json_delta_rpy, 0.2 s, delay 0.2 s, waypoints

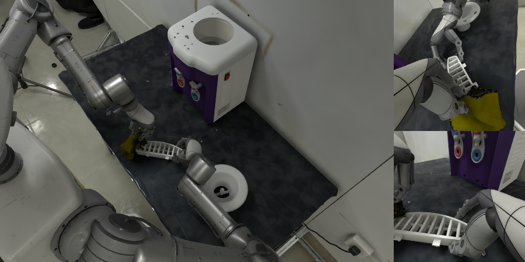R 481 -27 29, -21 53 -82, 93 36 0, 40, tips 14 21 134, 25 79 135, 7 76 135, -11 72 131. L 420 107 86, -26 12 -96, -47 85 24, 5, tips 15 -32 136, 26 -52 135, 6 -54 137, -11 -51 131. Base. Camera 100 -424 1088, 41 32 -85, 64 -77 1

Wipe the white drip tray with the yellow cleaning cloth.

{"right": {"position": {"x": 0.4, "y": 0.7, "z": -0.2}, "rotation": {"roll": 0.0, "pitch": 0.0, "yaw": -0.5}, "grip": 0.24, "thumb": {"thumb_x": -4.0, "thumb_y": 19.0, "thumb_z": -4.0}, "index": {"index_x": -0.8, "index_y": -10.9, "index_z": -2.0}, "middle": {"middle_x": 0.1, "middle_y": -5.1, "middle_z": -1.5}, "ring": {"ring_x": -0.3, "ring_y": -1.8, "ring_z": -0.7}}, "left": {"position": {"x": -23.2, "y": 69.0, "z": 2.0}, "rotation": {"roll": 0.0, "pitch": 0.1, "yaw": 0.0}, "grip": 0.00, "thumb": {"thumb_x": 6.0, "thumb_y": -44.1, "thumb_z": -19.8}, "index": {"index_x": -6.9, "index_y": 19.4, "index_z": -9.3}, "middle": {"middle_x": -1.2, "middle_y": 13.4, "middle_z": -7.5}, "ring": {"ring_x": 0.1, "ring_y": 0.3, "ring_z": 0.5}}, "base": {"forward": 0.4, "left": 0.7, "turn_left": 0.0}}
